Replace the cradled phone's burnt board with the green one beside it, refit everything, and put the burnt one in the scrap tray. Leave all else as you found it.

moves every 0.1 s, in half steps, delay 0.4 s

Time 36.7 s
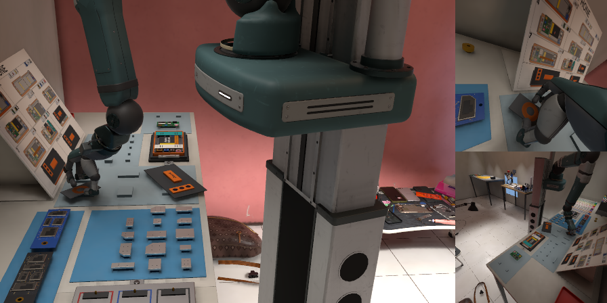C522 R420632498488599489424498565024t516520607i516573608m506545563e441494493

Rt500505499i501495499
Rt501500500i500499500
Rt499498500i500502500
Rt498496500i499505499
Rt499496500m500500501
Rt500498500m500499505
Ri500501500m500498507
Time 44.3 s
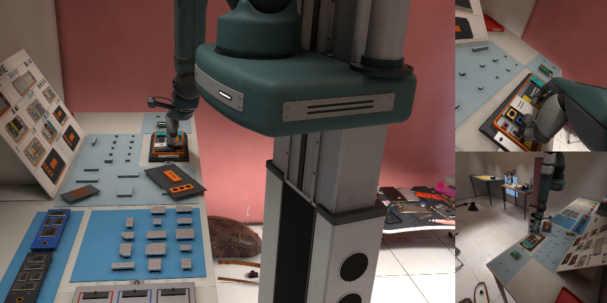C522 R463628567485599494485504599012t517527607i518565608m506545562e484488529

R446486440500482500500
R434494426500478500500
R427500418500476500500
R426500419500476500500t501508496i502491496
R425500418498474501500
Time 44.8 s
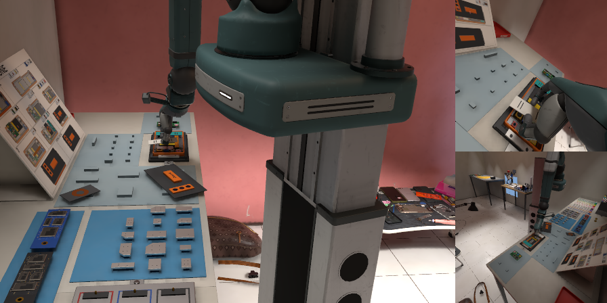C522 R456623560485599493478504597012t517527607i518564608m506545562e479483526

R425500418498474501500i501491496
R422500417500472500500
R425502418500472500500
R425506418498474501500
R429512422498476501500
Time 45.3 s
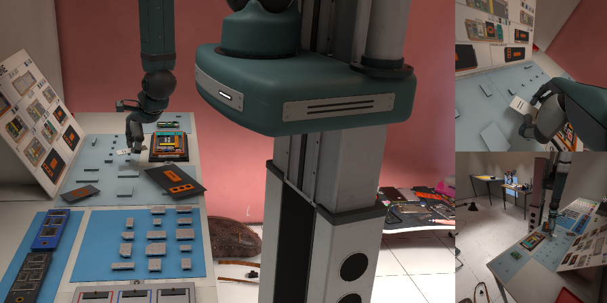C522 R440623541487599490458504591012t517528607i519564608m506545562e467483518

R445528439500480500500
R465542460500488500500
R482538478499494503500
R491526491
R496512497
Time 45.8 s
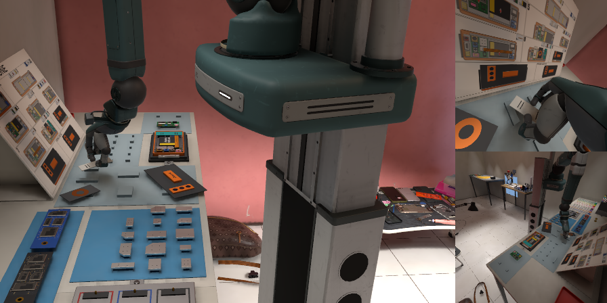C522 R421626520491599487437504577012t517527607i518564608m506545562e451486504

R500504500500500500500
hold
hold
Rt500505497i501495498
Rt500501500i500499500
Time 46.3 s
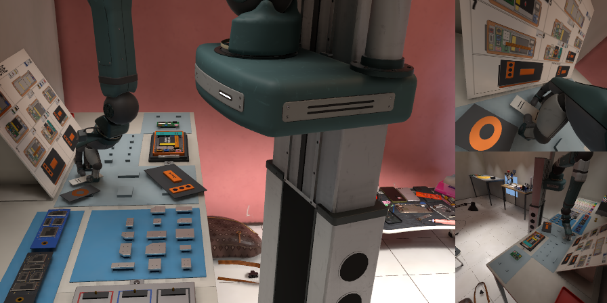C522 R419632517490599487435504576012t517527607i518564608m506545562e448492503

Rt500498500i500502500
Rt499495501i499504500
Rt500496500
R500500500t500499500i500503500m500499505
Rt500501499m500499506
Rm500500506
R500494500m500500506
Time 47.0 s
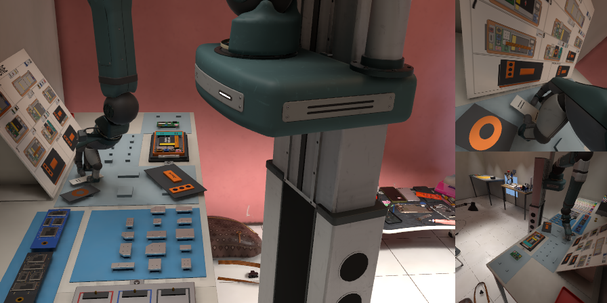C522 R419632517490599487435504576015t517525607i517566608m506545562e448492503

R503482501m500500506
R509472509500502500500
R525464525502508499500
R541466544503512501500
R558478562505518502500
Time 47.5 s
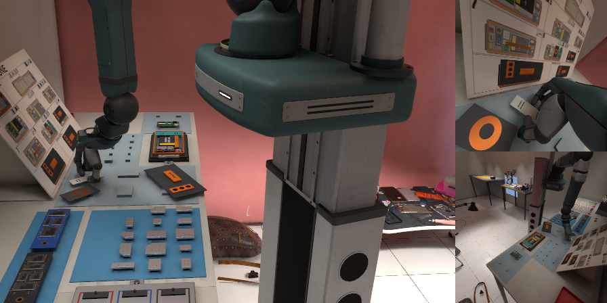C522 R419632517490599487435504576017t517525607i517569608m506544571e448490503

R568492573505520502500
R572498577506522499500
R573500579506522499500
R573500579507522501500
R573500579506520499500
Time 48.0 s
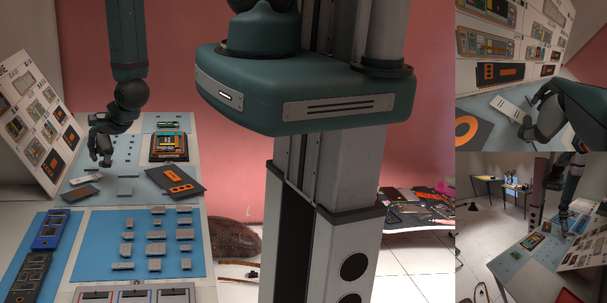C522 R426625525489599490442502581017t517525607i517569608m506544574e455484508

R575500578506520499500
R575500578506520499500
R575500578506520499500
R573500574506518499500
R567502571506516499500
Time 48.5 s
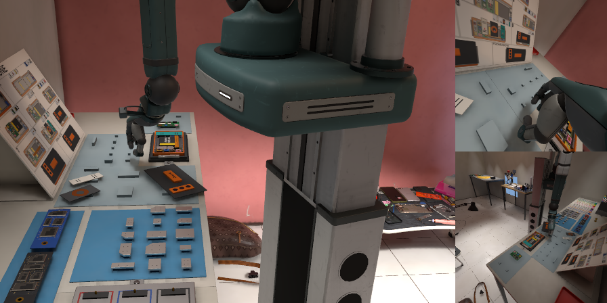C522 R446624548487599498460497592017t517525607i517569608m506544574e472485522

R556506559505512497500
R539512540504508498500
R523512522
R511508508502502499500
hold
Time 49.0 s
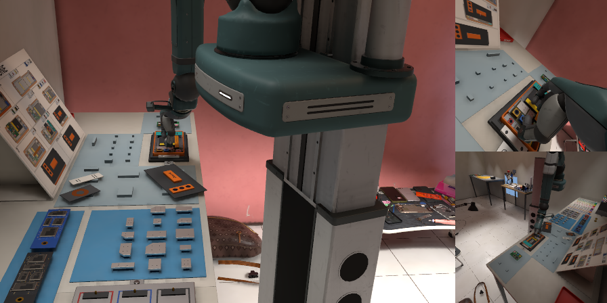C522 R464625567488599505476492597017t517525607i517569608m506544574e485488530

hold
hold
hold
hold
hold
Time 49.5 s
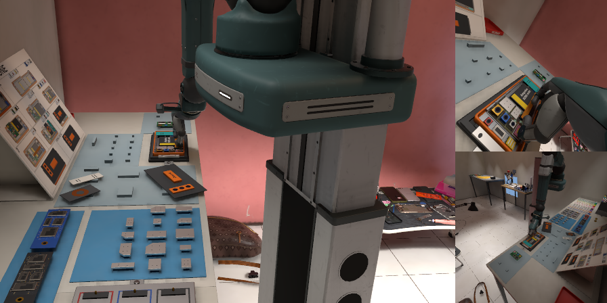C522 R468627571489599507478491597017t517525607i517569608m506544574e487490531

R499510498t500502499i500498499
R501518497t501506498i501494498m500500498
R501520497t500503499i500497499m500499500
R499514498t501506498i501494498m500500498
R500506500t500499501i499502501m500500501
R500502500t500498501
Rt499496502
R498500501t500496502m500500501
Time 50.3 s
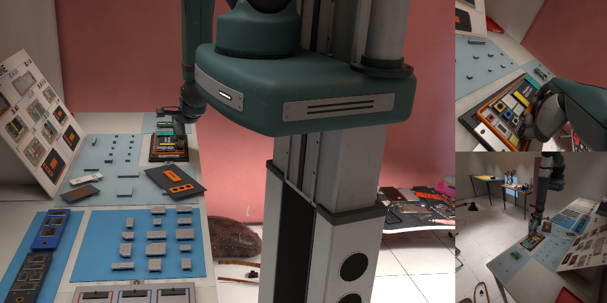C522 R468630571489599507478491597011t517529605i518565607m506543573e487493532

R499500503
hold
Rt500499501
hold
R500504500
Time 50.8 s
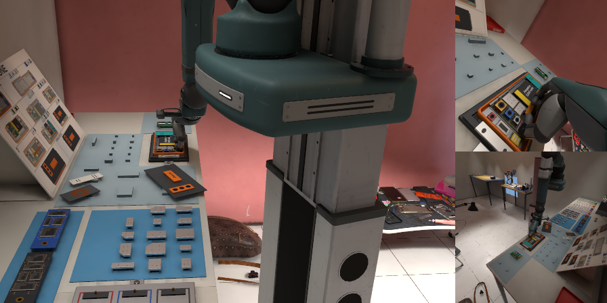C522 R468630571489599507478491597013t517527606i517567608m506543574e487493532

R500506500
R499506503
R498506505
R499504507
R500504509
R497506508
Rt499501501
hold
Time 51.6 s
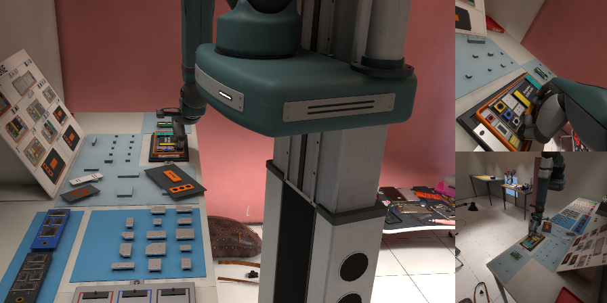C522 R468630572489599507478491597014t518526606i517567608m506543574e487493532

Rt499502501
R498506505
R498502505t499503501
R498500505
R498496505t499504500
R497494504
R493494504501500502500t499505499
R490494503t499506498
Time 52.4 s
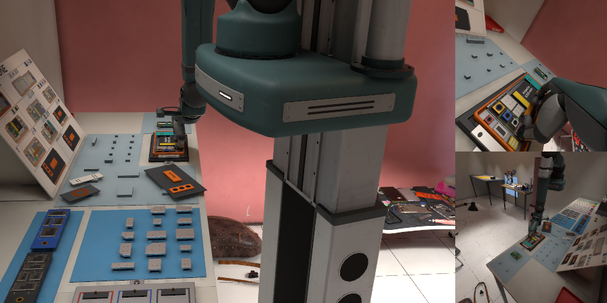C522 R468630572489599506478491597016t518525607i517567608m506543574e487493532

R488496504499500503500
R488500504t500507497
R492502502t501507497
R496502500t501508496
R498500496
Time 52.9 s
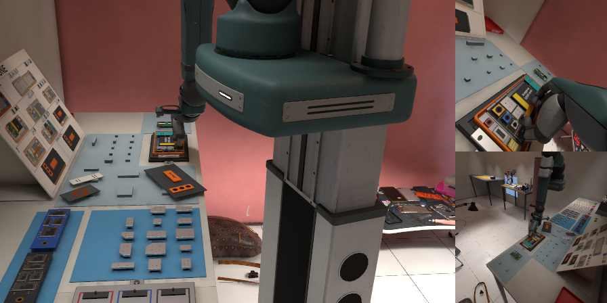C522 R467629572488599506478491597016t516525608i517567608m506543574e487492531

R499498494t501507497
R500488496
R499480498
R498484501t501502500
Rt501500500
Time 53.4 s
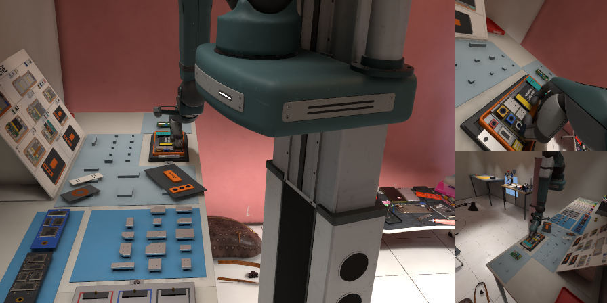C522 R466629571488599506478492597013t517527606i517567608m506543574e486492531

Rt500499501
Rt500498501
R501498502t500497501
R498500513502500499500
R492502527504498498500t499497501
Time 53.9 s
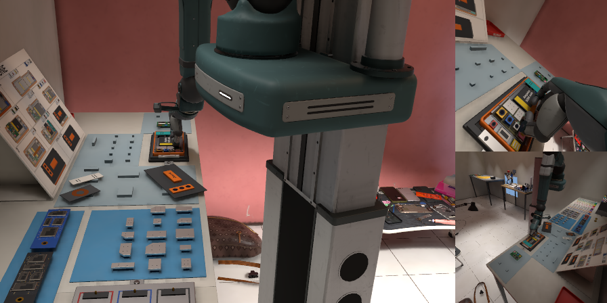C522 R466626570487599506478491597009t518531605i517567608m506543574e486490530

R484502547504494495500
R477502564506492494500
R476504574508490494500
R477504571508490494500
R482502557506492494500
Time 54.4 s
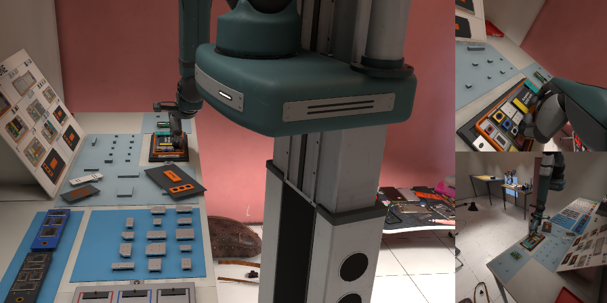C522 R465627575488599507477490597013t517528606i517567608m506543574e486491531

R488502538
R496500518502498499500
R500500504
R500500500
hold
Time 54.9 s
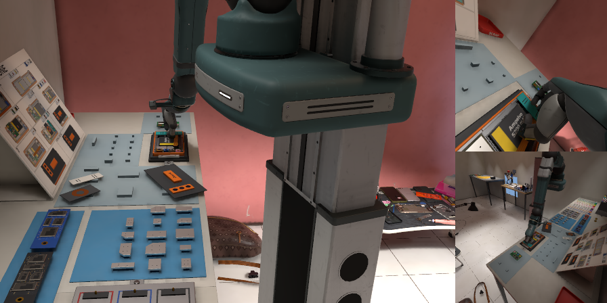C522 R459627591493599512469487594013t517527607i517567608m506543574e485496532

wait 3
R502508499
R500514500
R499512503
R498506505
R500504504
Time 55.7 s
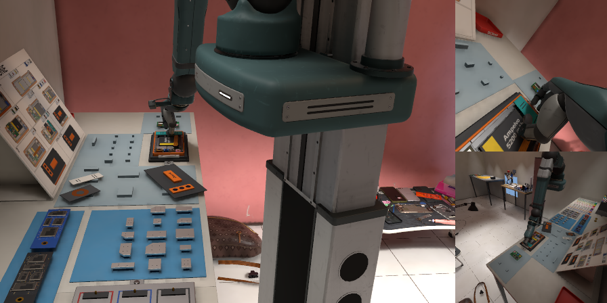C522 R459628593493599512469486594013t517527607i517567608m506543574e485497532

R501502506
R500500504502500499500t501500500
R500498504503500501500
R499498503i500500501
R499496503500500500500
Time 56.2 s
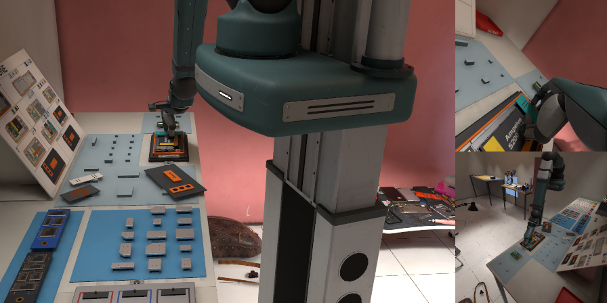C522 R459630594493599512469486594013t517527606i517566607m506543574e485499532

R499498503497500499500
R499498503495500498500t499501499
R499498503495500498500t499502499i500500499
R499500503495500498500
R499500503495500498500
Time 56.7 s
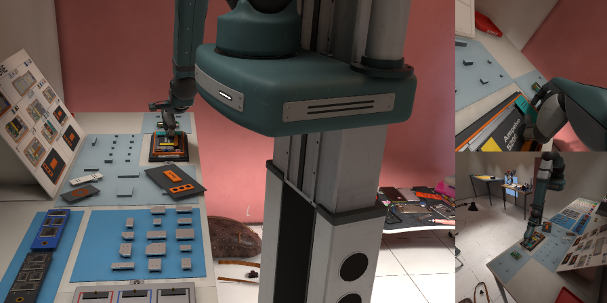C522 R459629594494599513468486594014t518526607i517567608m506543574e486499532

R499500503495500498500
R500498504494500497500
R500500504494500497500i500500501
R499500503495500498500
R499500503495500498500t499503499
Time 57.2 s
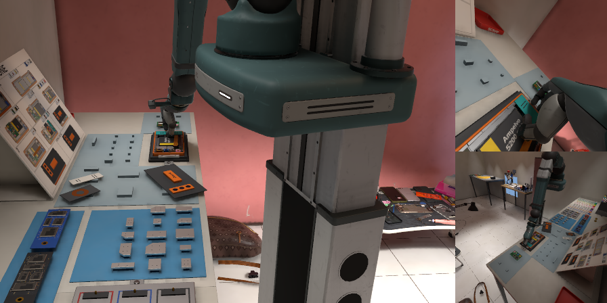C522 R459629594495600508468491594014t518526607i517567607m506543574e486498532

R499502503495500498500
R499502503492500497500
R499502503492500497500t498504498
R499502503495500498500
hold
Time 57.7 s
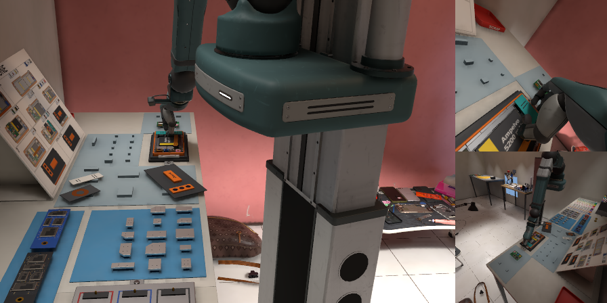C522 R459629594497600503468496595014t518526607i517567607m506543574e486497532

R499504503497500499500i499501502
hold
hold
R499504503t499505498
Rt499503498i500496501
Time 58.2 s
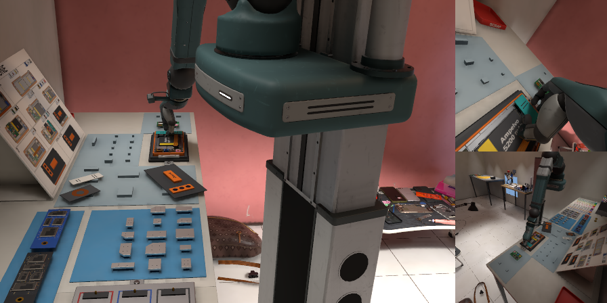C522 R459629594498600499468501595014t517526607i517567607m506543574e486497532

Rt500501500
Ri501495500
Rt500503499i500499500
Rt500506498i500498499m500500497
Rt500506497
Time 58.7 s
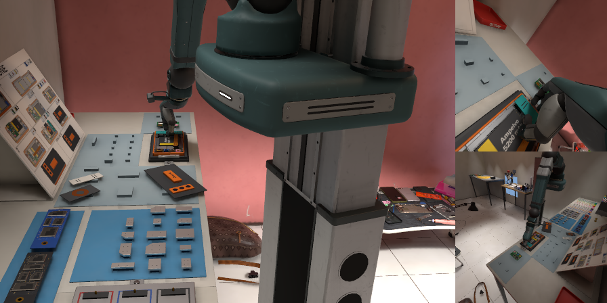C522 R459629594499600498468501595014t517526607i517565608m506543574e486497532

R500504500m500500497
Rm500500497
R500504500
Rm500500497
hold
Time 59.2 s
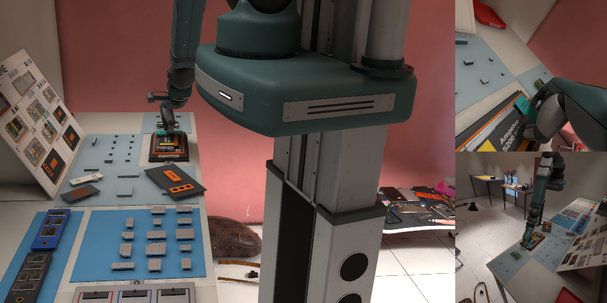C522 R459629594499600498468501595014t518526608i518565607m506544572e486497532

Rm500500497
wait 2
R500500500m500501498
R500496500
R500492500
R497488499
R491480487500496500500
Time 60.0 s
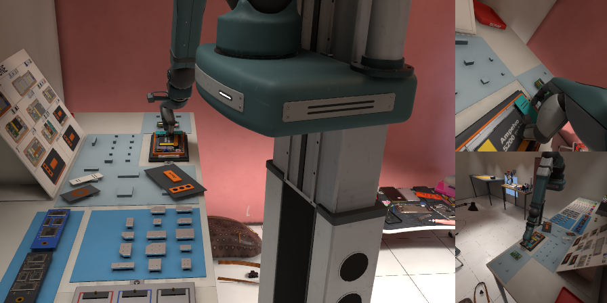C522 R459629594499600498468501595013t518526607i518565607m506544566e486497532

R480476470500494500500i501496498
R463480447502490499500
R448490428503486501500
R440498416500482500500
R436500414500480500500
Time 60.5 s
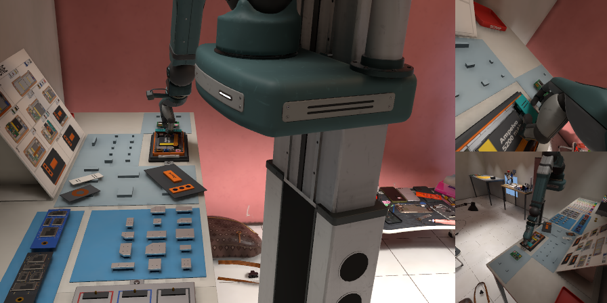C522 R458626592499600498467501594013t517527607i517566608m506545564e484492531

R435500412500480500500
R437500411501480502500
R435500412501480502500
R434500410501478502500
R434500410500478500500
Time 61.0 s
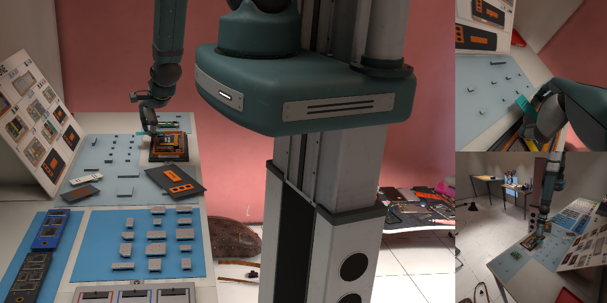C522 R444624572499600499453500588013t517527606i518566608m506545564e474487524

R437502411500476500500
R437506411501476502500
R440512416501478502500
R452526435501484502500
R468540456500488500500
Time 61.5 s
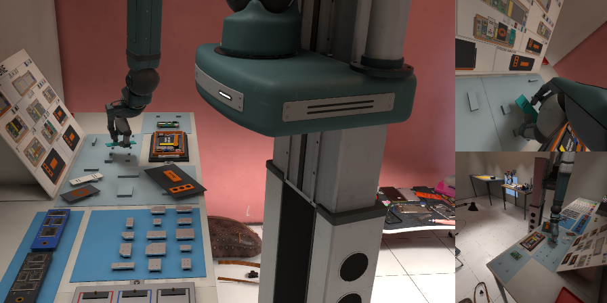C522 R428624550498600500437499578013t517527606i518566608m506545564e461485514

R482538475
R493526490
R496512497
hold
hold
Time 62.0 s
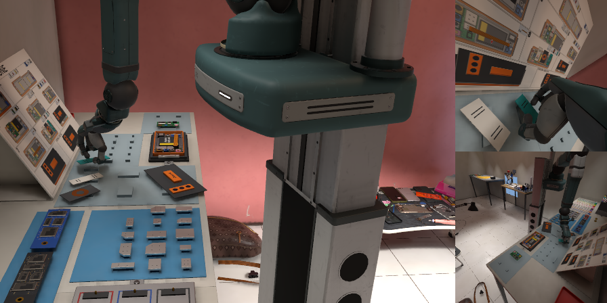C522 R417630533498600501425498567013t517527606i518566608m506545564e452492508

Rt500502499
Rt500501500i500499500
R500500500500500500500t500499500i500501500
Rt500496501i500503500
Ri500504500
Rt500498500m500499503
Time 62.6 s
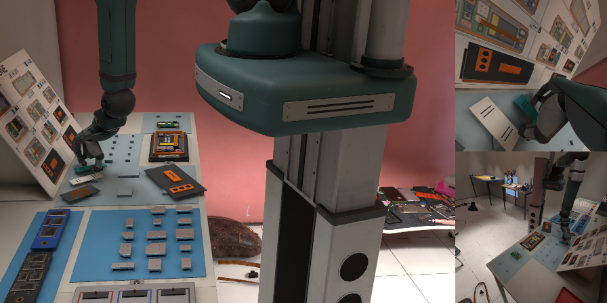C522 R416632533498600501425498567013t517527606i518566608m506545564e451493508

Rm500500506
Rm500500506
R500498500m500500506
R502488499
R505474502500502500500m500499503
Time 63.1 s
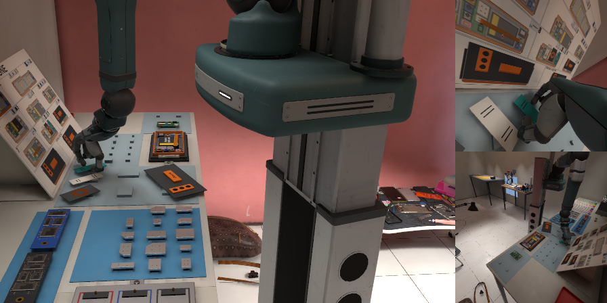C522 R416632533498600501425498567018t517524607i517570608m506544566e451493508

R521458514500506500500
R541450526500510500500m500500501
R564462541500516500500
R582480552500522500500
R591492561499524498500
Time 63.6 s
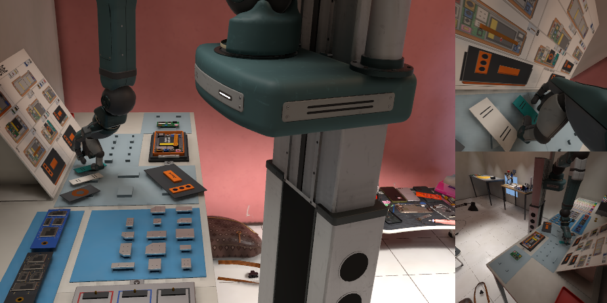C522 R417629533497600501426498567018t517524607i517570608m506543574e453488508

R596496562499524498500
R596494562499526498500
R598494561499526498500
R598494561499526498500
R598496561502526499500
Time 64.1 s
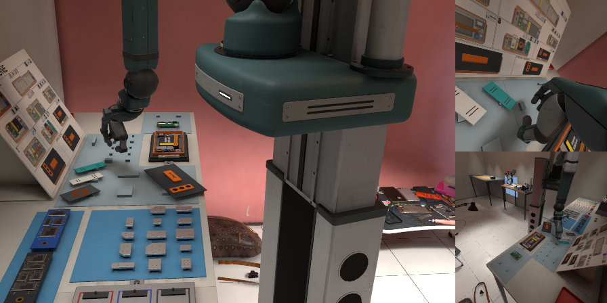C522 R435622545498600501439498579018t517524607i517570608m506544574e466482517

R598496561502526499500
R598496561499524498500
R598494561499524498500
R598494561499524498500
R592494558499522498500
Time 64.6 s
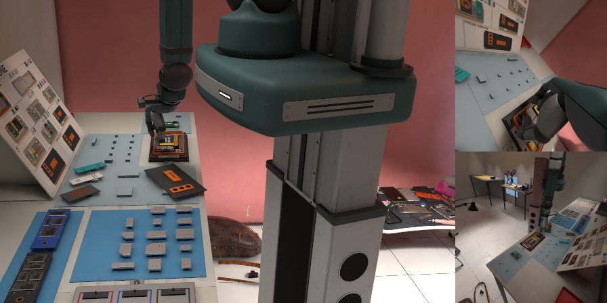C522 R460620561499600501459499591018t517524607i517570608m506544574e483481526

R583496551499520498500
R566496540502514499500
R545498526502510499500
R524500512
R509500504
